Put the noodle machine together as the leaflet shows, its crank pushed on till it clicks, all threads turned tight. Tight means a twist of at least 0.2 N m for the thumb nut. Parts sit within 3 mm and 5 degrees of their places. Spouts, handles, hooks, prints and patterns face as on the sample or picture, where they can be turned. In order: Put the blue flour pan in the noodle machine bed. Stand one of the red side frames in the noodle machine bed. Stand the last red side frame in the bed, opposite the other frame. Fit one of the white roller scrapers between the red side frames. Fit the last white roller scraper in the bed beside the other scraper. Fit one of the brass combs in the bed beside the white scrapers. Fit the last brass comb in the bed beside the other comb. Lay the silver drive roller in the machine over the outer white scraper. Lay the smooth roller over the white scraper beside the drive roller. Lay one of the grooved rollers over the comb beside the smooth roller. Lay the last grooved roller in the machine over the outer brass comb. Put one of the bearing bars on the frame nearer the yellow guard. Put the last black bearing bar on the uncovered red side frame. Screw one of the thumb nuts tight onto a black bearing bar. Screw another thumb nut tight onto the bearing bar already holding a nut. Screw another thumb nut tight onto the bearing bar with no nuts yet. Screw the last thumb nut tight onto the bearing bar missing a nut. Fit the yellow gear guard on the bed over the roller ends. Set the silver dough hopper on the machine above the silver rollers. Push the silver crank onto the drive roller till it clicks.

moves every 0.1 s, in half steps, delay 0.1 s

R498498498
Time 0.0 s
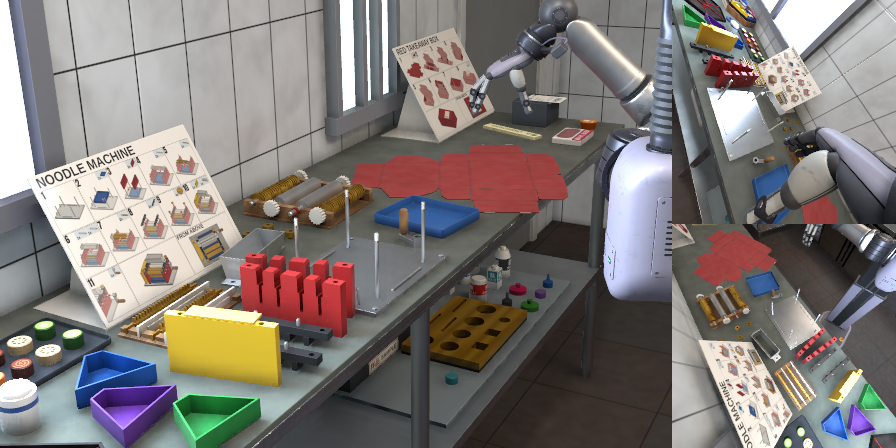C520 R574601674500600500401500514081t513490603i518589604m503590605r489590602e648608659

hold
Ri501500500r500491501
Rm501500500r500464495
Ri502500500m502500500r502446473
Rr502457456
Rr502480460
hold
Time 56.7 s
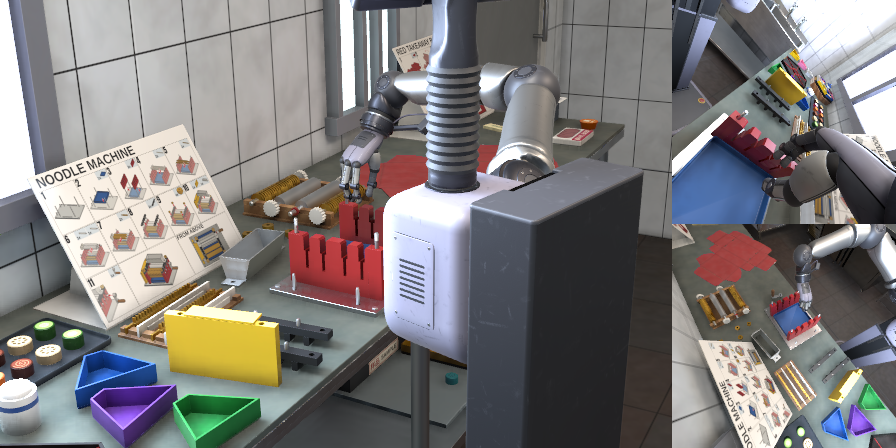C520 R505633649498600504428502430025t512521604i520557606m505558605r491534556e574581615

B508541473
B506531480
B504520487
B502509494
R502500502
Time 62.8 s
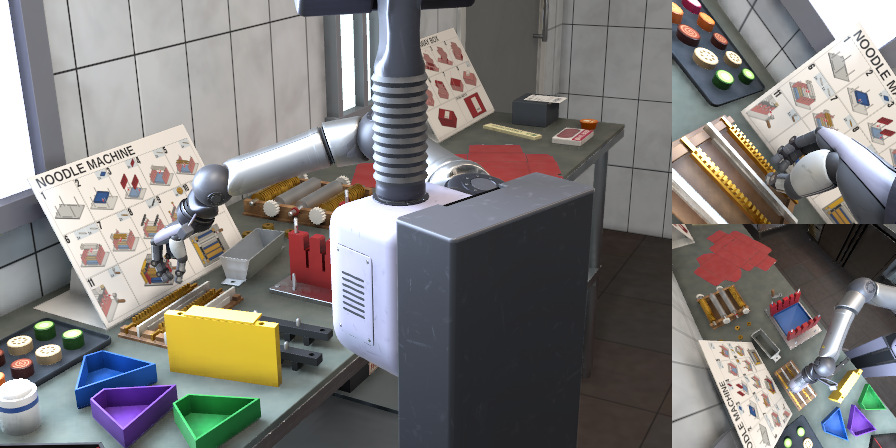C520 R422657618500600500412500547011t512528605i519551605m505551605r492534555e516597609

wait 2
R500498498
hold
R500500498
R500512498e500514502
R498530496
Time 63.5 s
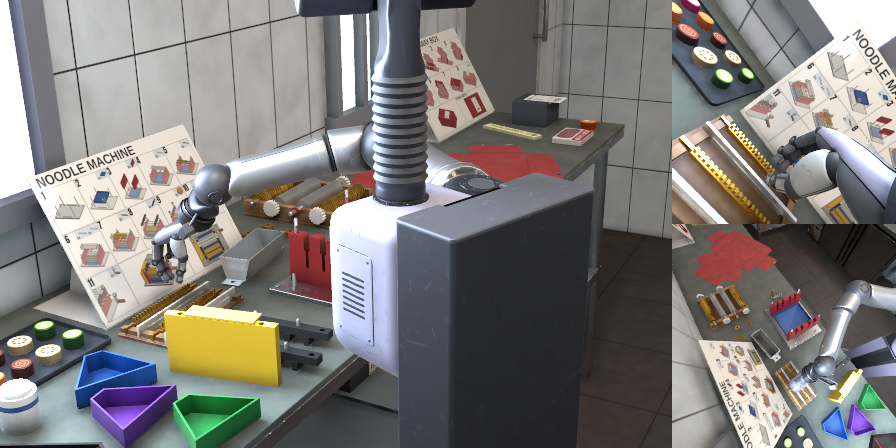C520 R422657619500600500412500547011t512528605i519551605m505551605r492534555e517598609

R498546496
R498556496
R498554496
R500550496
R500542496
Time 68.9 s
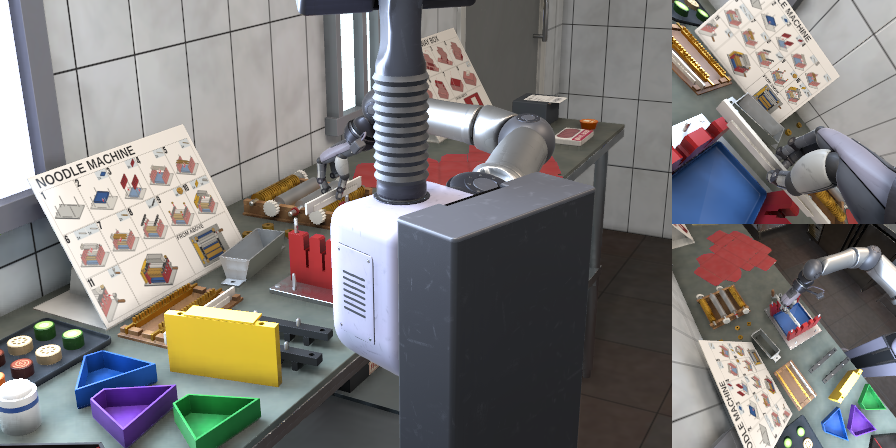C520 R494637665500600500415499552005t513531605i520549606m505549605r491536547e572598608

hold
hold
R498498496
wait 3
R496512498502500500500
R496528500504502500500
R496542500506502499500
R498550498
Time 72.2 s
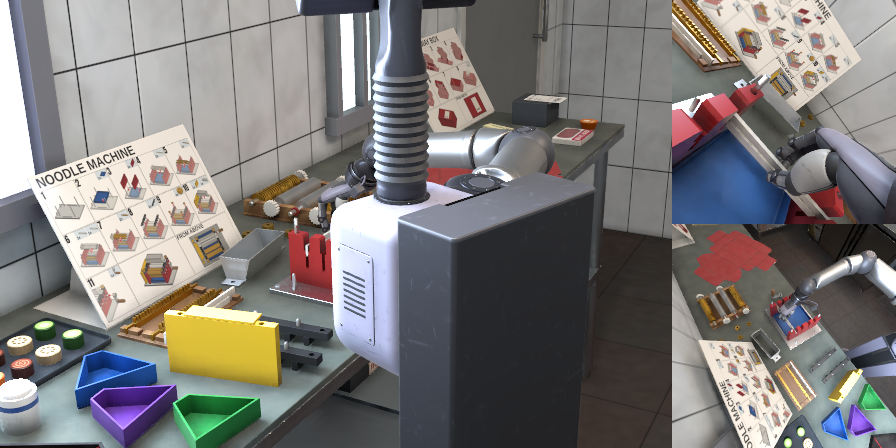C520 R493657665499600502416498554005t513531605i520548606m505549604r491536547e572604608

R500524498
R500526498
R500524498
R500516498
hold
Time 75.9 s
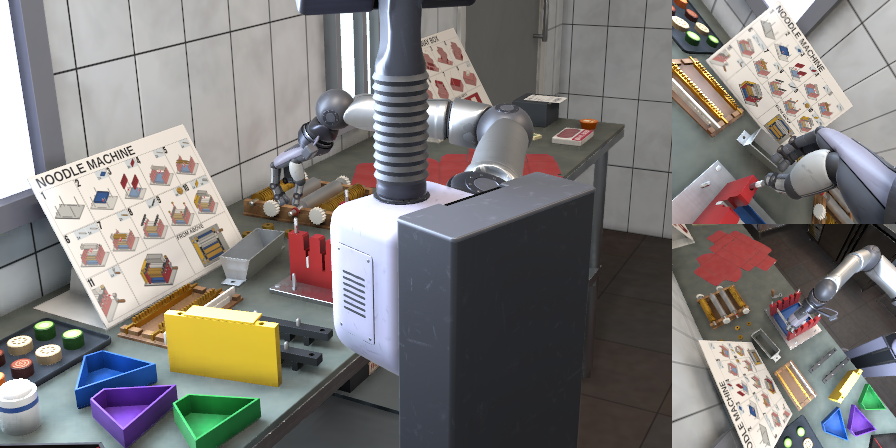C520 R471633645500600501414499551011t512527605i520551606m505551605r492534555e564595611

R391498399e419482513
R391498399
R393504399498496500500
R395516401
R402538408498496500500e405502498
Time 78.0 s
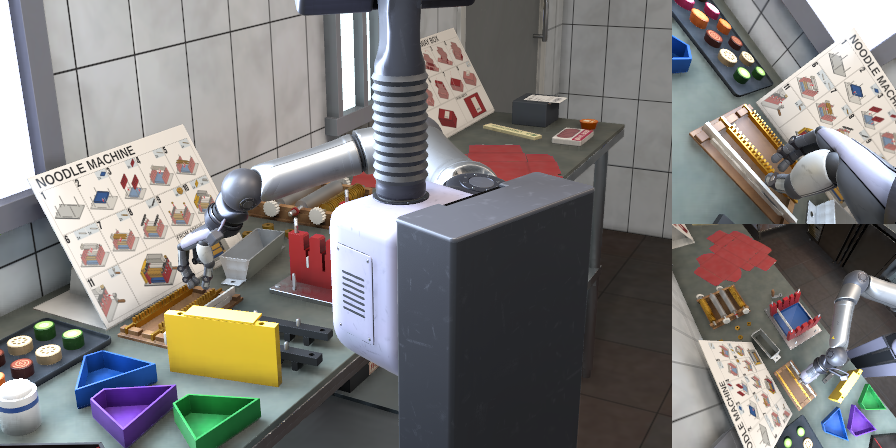C520 R434657612500600500412500547011t512528605i520551606m505551605r492534555e528598613

R500556498
R500554498
R500550498
R500540496
R500534496
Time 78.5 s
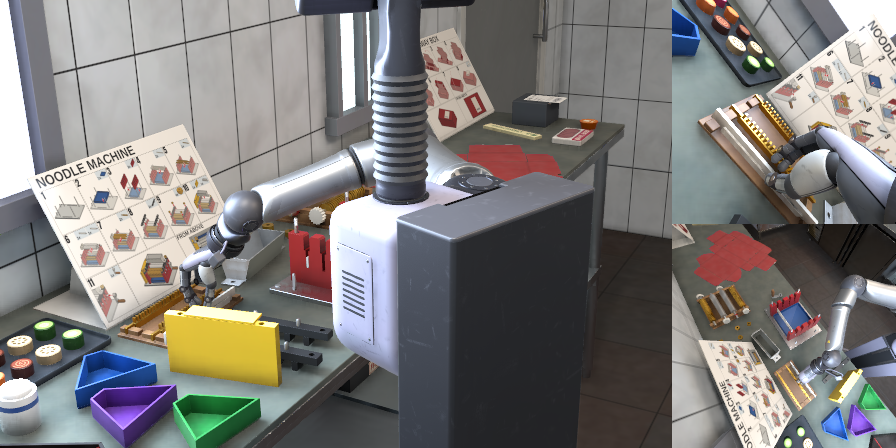C520 R434668612500600500412500547011t512528605i520551606m505551605r492534555e527603613

R500522498
Rm500501500
hold
Rm500502501
Rm500503501
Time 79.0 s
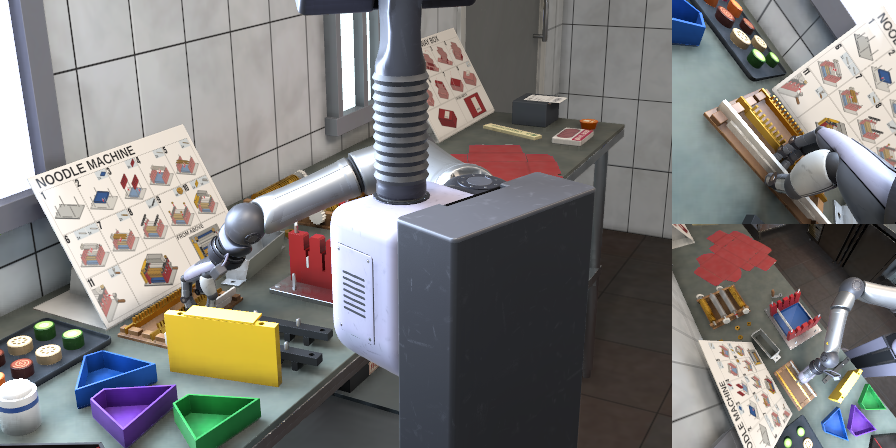C520 R434672611500600500412499547011t512527605i520551606m505549605r492534555e526605613

hold
Rt500507500i500494500m500502501
Rm500501501
Rt500507500i500494500
Rt501506498i499497499m500499500
Rt501511495i498495497m500496498r500500498
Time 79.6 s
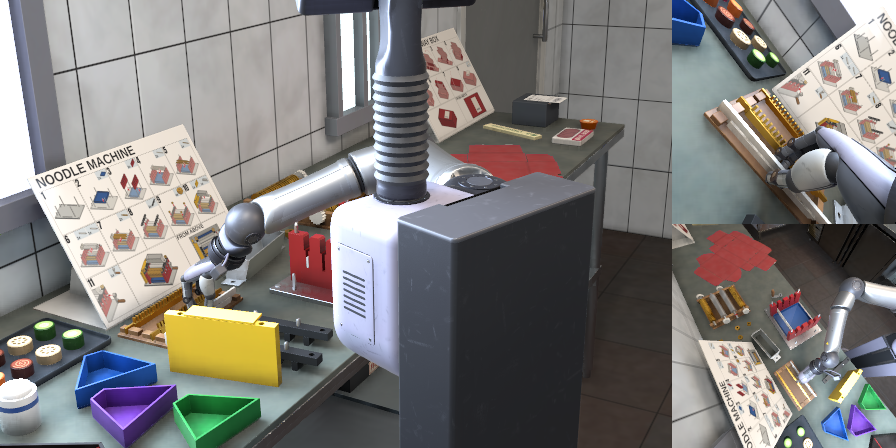C520 R434672611500600500412499547007t512530606i521549607m505549605r492534555e526605613

Rt502517493i498492496m500494497
Rr500500497
hold
Rr500500498
Rr500500498
hold
Rr500500498
R500498498
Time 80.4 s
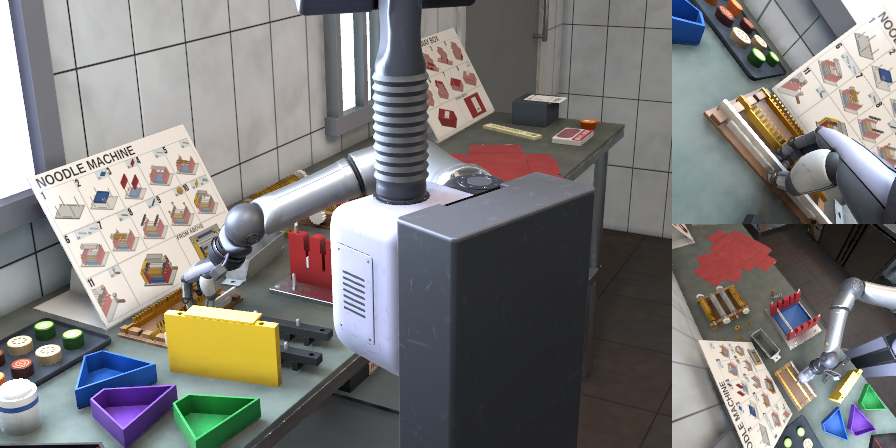C520 R434672612500600500412500547005t512531605i521548605m506548604r492534550e526605613

R500482498r500501498
R500460498e508484501
R498428498e510472501
R500402498e516458500
R500380496r500501499e516448498
R502368498500502500500e518442496
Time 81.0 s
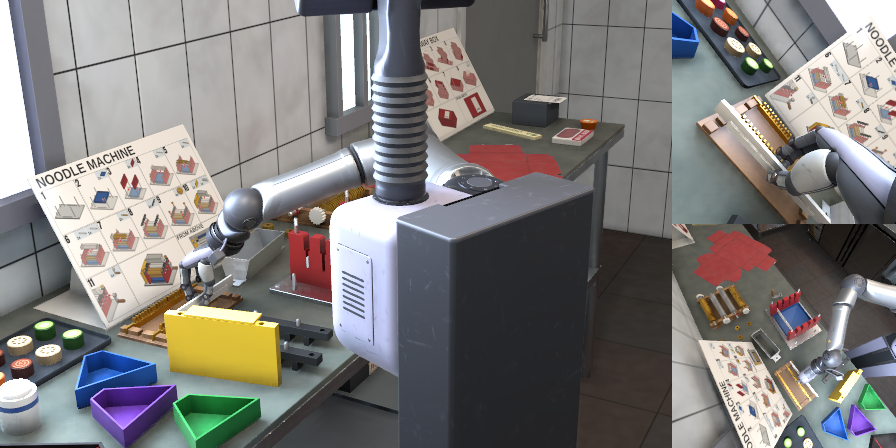C520 R434663612500600500412500547005t512531605i521548605m506549605r492535548e528601613

R511362505e524444495
R526366515
R552386535500502500500
R576410550
R596442566500502500500
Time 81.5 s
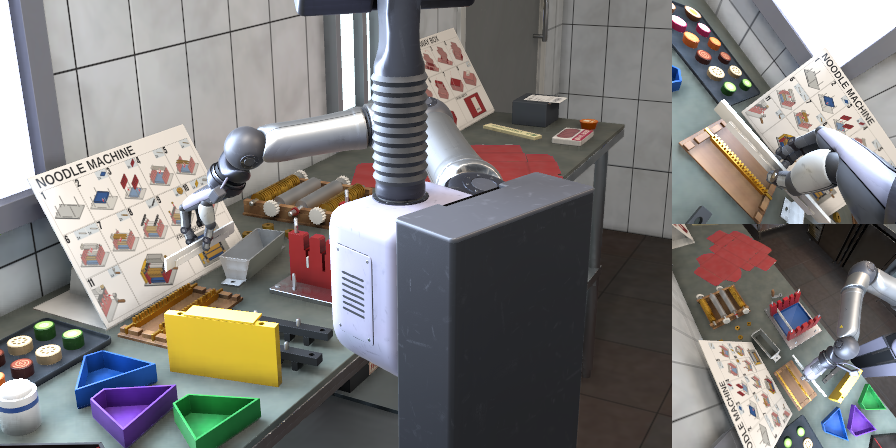C520 R438638614500600500412500548005t512531605i521548605m506549605r492536547e534590612

R607466575500502500500e605508501
R611484579e606520497
R613494580500502500500e604528493
R613498580e599528487
R615498580
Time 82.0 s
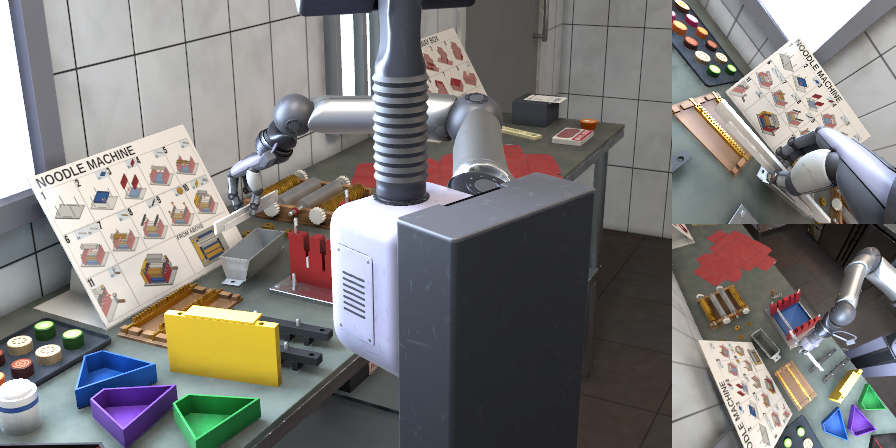C520 R458630629499600500413499549005t512531605i521548605m506549605r492536547e554591612

R615500580500502500500
R615500580
R615500580500504498500
R613502580
R611508579t503516494r500501499
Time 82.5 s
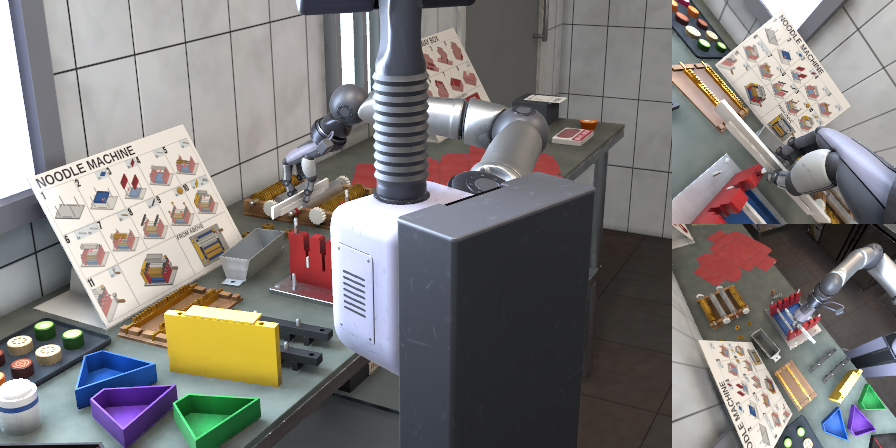C520 R481631646499600500413499550005t512531605i521548605m506549605r492536547e571596608

R604518573502502500500
R580530556
R554536536
R526528517
R511514507
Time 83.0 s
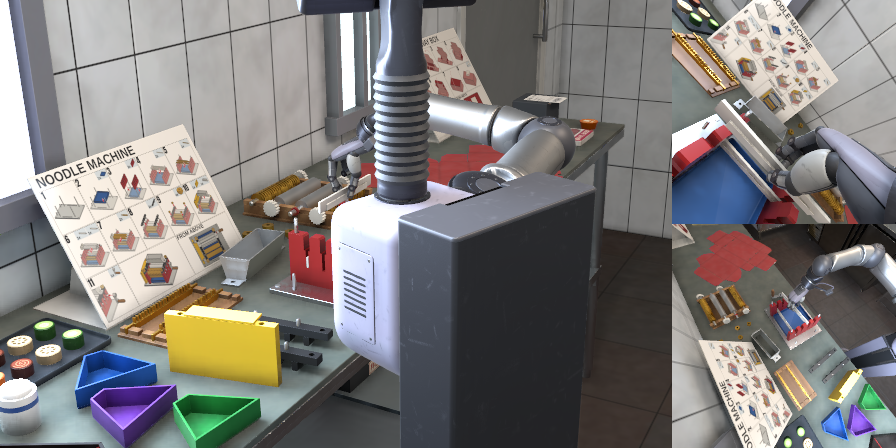C520 R500635659499600500414499551005t512531605i521548605m506549605r492537546e580599604

hold
R500500498500502500500
hold
hold
hold
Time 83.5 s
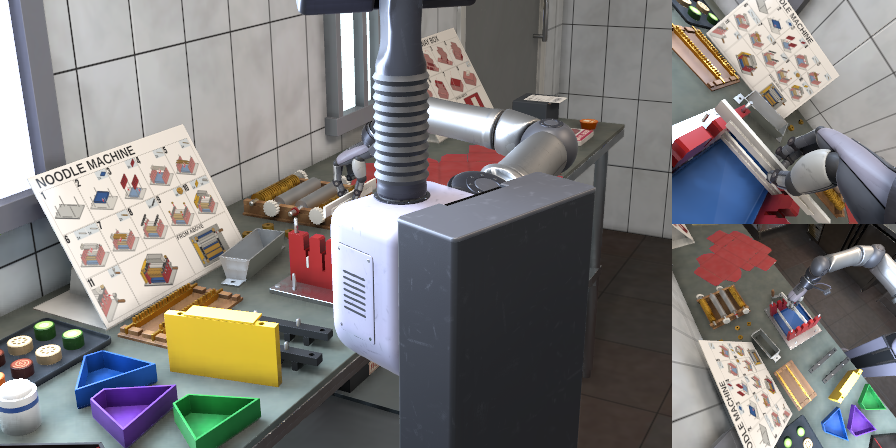C520 R501637660499600500414499552005t512531605i521548605m506549605r492537546e580600604

R498512498504504500500
R496528498506506499500
R496542498506508499500
R496548500
R498550498e504518500
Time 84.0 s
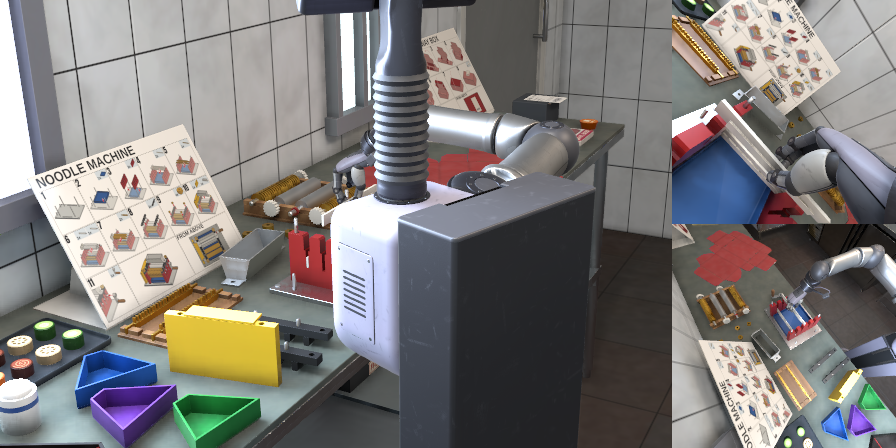C520 R501641660500600503416498554005t512531605i521548605m506549605r492537546e581601603

R498552498
R500550498
R500542498
R500528498
hold
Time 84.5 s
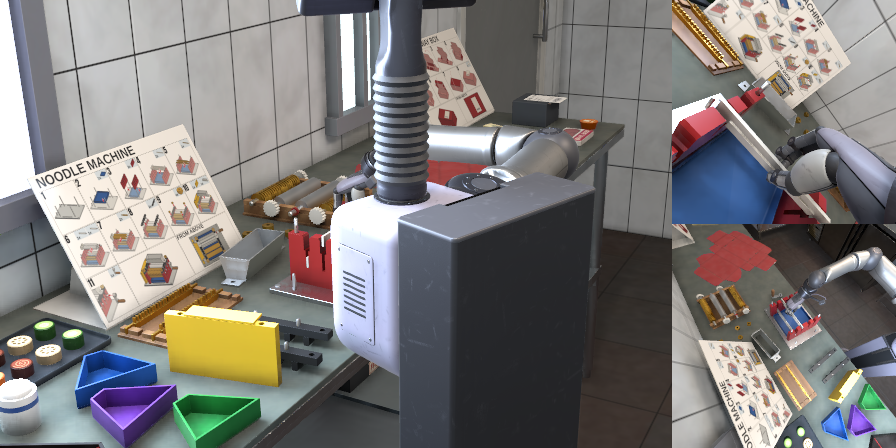C520 R501651661500600503416498555005t512531605i521548605m506549605r492537546e581603604

R498504498
hold
Rt504515494m499493497
hold
R500502498
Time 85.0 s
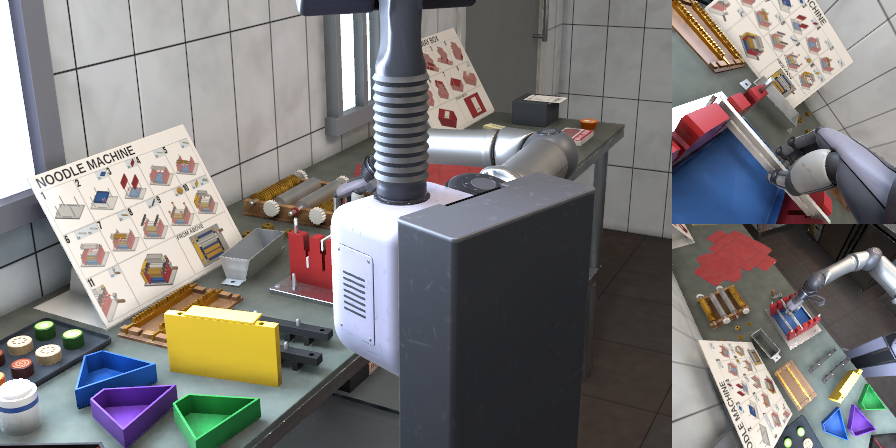C520 R501653661500600503416498555005t513531605i521548605m505549605r492537546e581604604

R500506498
R500512498
R500514498
R500514498
R500514498
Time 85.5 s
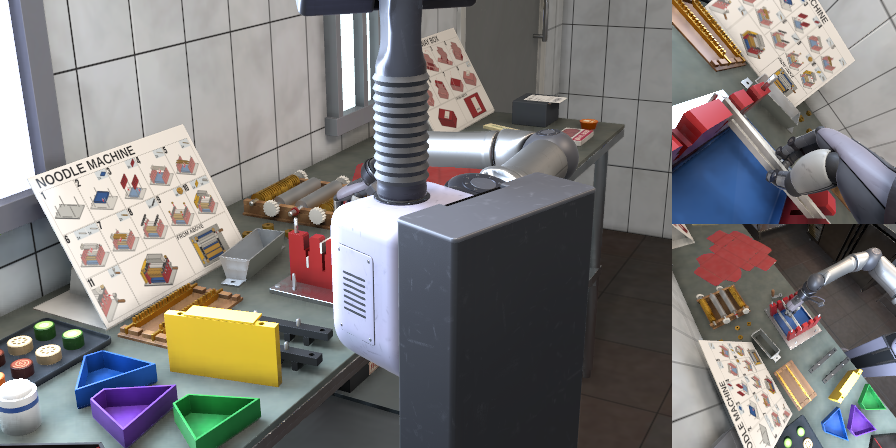C520 R501654661499600503416498555005t513531605i521548605m505548604r492537546e581604604

R500516498
hold
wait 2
R500506498
R500500498
R500494498
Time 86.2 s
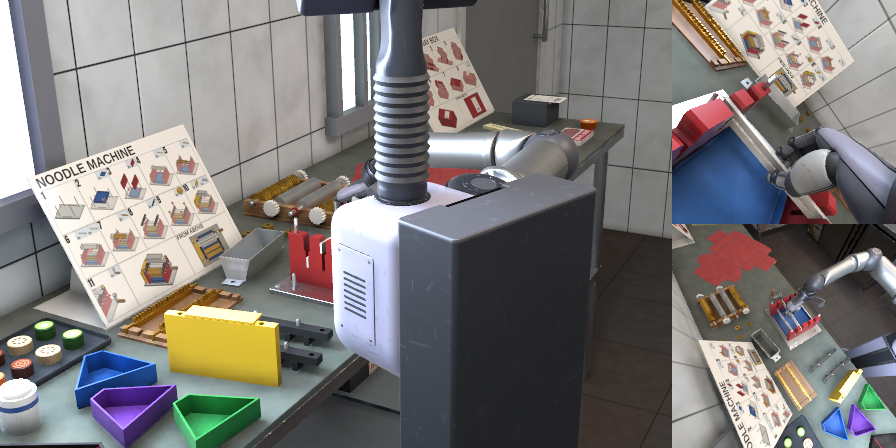C520 R501654661499600504416497555005t513531605i521548605m505548604r492537546e581604604

R500488498t502516495i498493498m500495498
R500488498
hold
hold
hold
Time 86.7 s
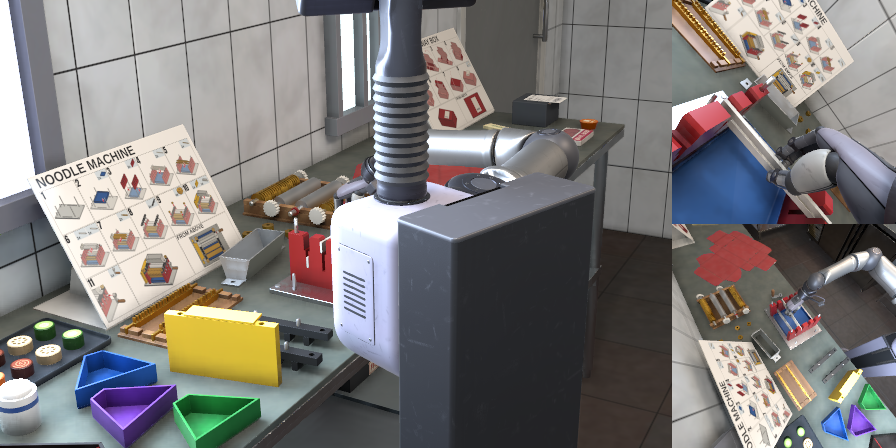C520 R501653661500600503416498555005t513531605i520549606m506549605r492537546e581604604

hold
R500498498498498500500
R500498498498496502500t502515495i498492497m499493497
R500498498498494502500
R500498500498494502500
R500498500498494502500
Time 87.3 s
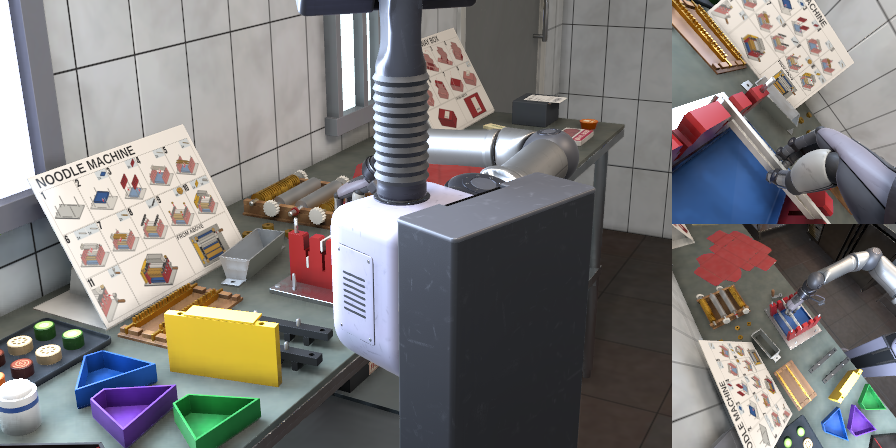C520 R501653661499600502415498553005t513531605i520549606m505549605r492537546e581604604

R498498498
hold
hold
hold
R500502498500498498500
R498506498500496498500
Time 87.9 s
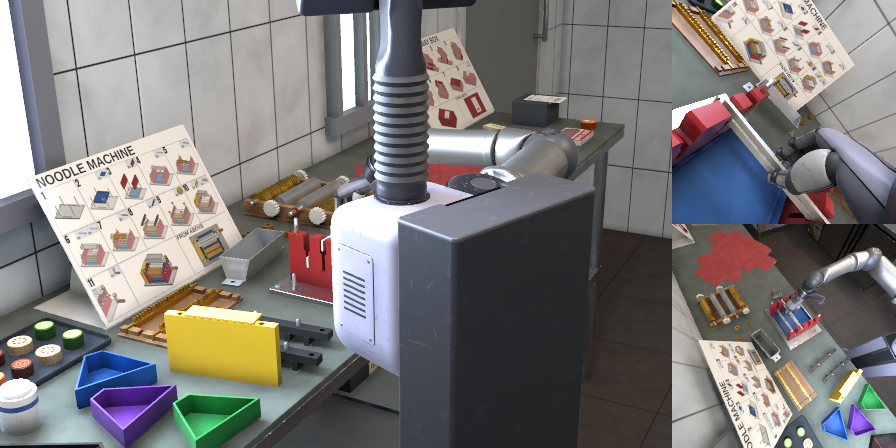C520 R501653661498600501414497551005t513531605i520549606m505549605r492537546e581604604

R498510498
R498512498500498498500
R500514498t501515494m500494497
R500512496
R500510496
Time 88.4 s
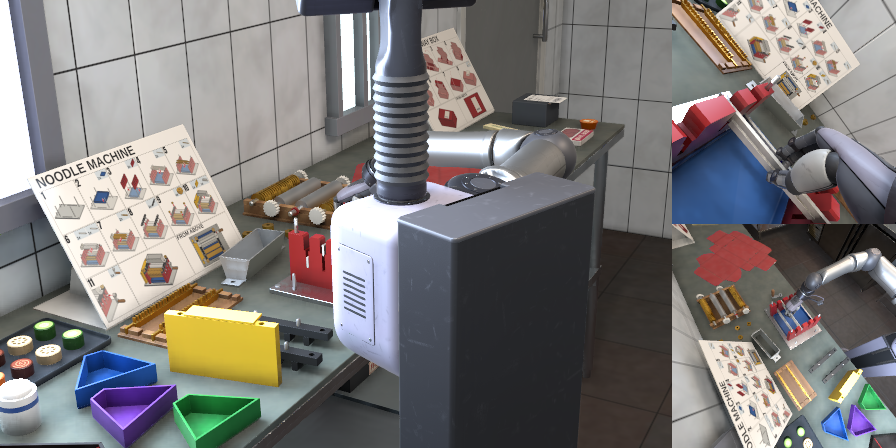C520 R501655661499600501413499550005t512531605i520549606m505549604r492537546e580604604

hold
hold
hold
hold
R500506498
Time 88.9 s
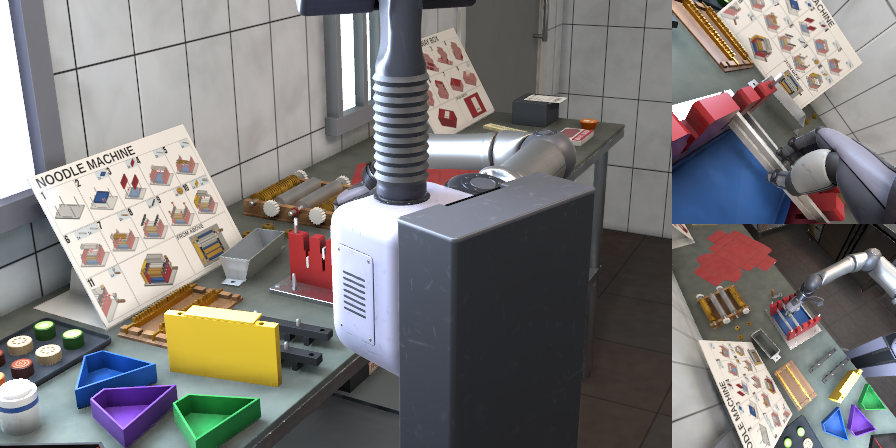C520 R501656660499600501413499550005t512531605i520549606m505549604r492537546e580604604

R500514498
R500522498
R498524498
R498524498
R498522498
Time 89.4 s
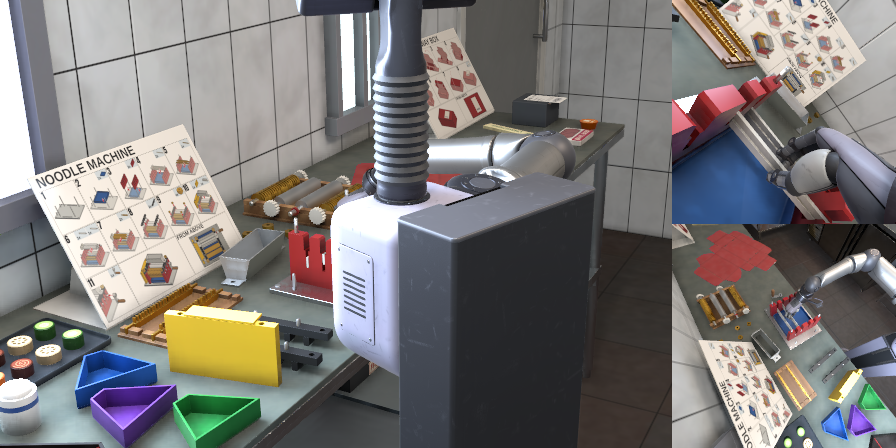C520 R501660660499600501413499550005t512531605i520549606m505549604r492537546e580605604

R500516498
hold
hold
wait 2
Rt500508498i499496499m500497499
Rt501500500i500499500m500499500
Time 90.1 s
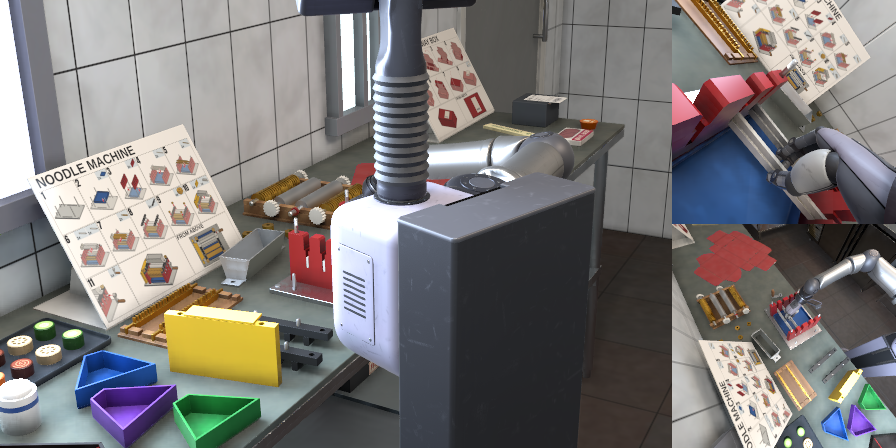C520 R501663661499600501413499550005t512531605i520549606m505549604r492537546e579605605

Rt500499500i500502500m500501500
Rt500498500i500503500m500503500
Rt500497500i500504500m500504500
Ri500503500
Rt500497500m500501500r500499502
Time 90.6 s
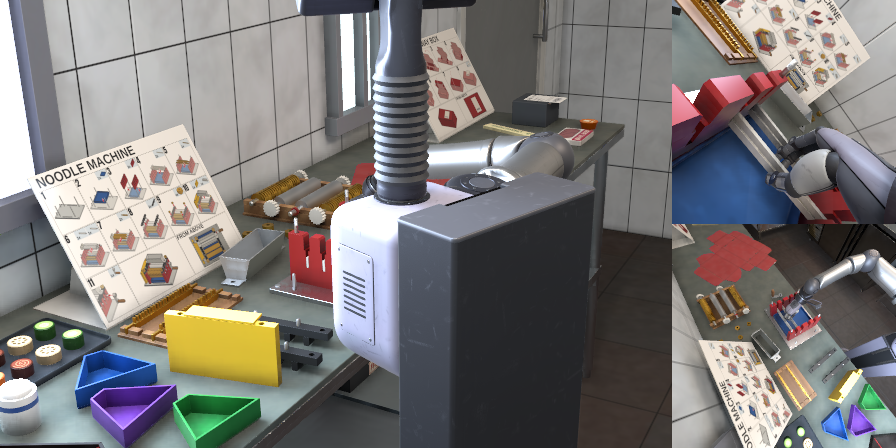C520 R501663661499600501413499550011t512528605i520552606m505551605r492537546e579605605

Rt500498499m500499500r500499504
Rr500499503
Rr500499503
R498488498t500501500i500499499r500499504
R498470498t500501500m500501500r500499504
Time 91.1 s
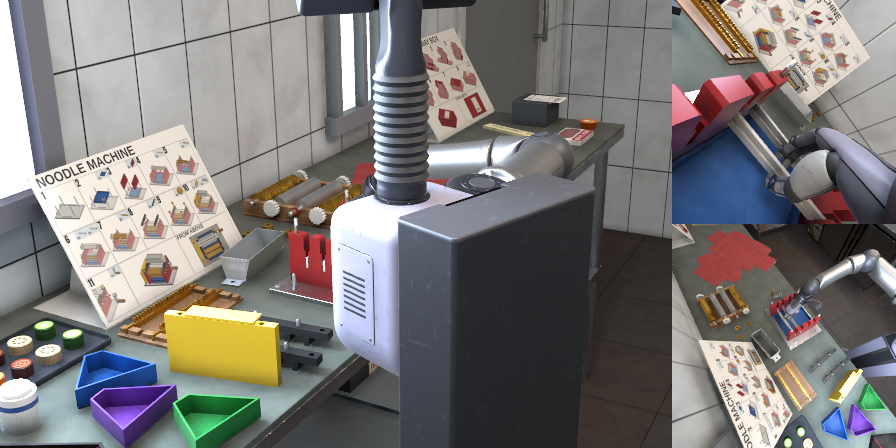C520 R501663661499600501413499550015t512525604i520553606m505552605r492535550e579605605

R498444498r500499504
R500424498
R498402496
R493382495
R470380485
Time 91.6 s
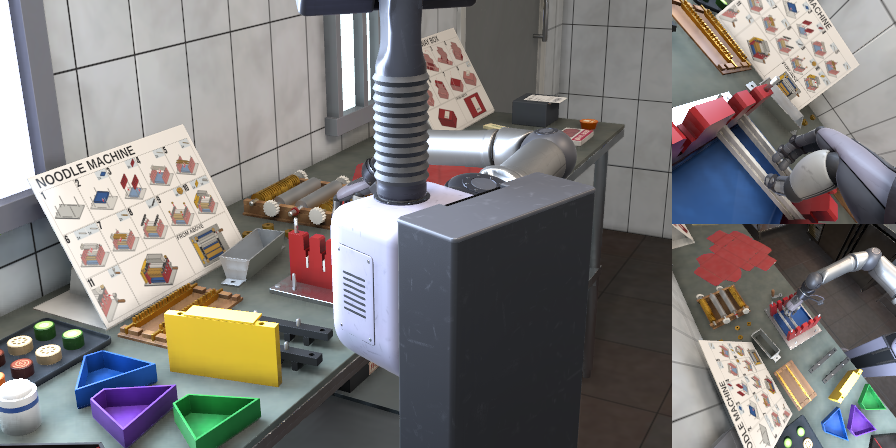C520 R501652661499600501413499550014t512526604i520552605m505552605r492534555e580603604

R437396471500498500500e466474518
R403426456e448476526
R379456445
R367478440
R363490438
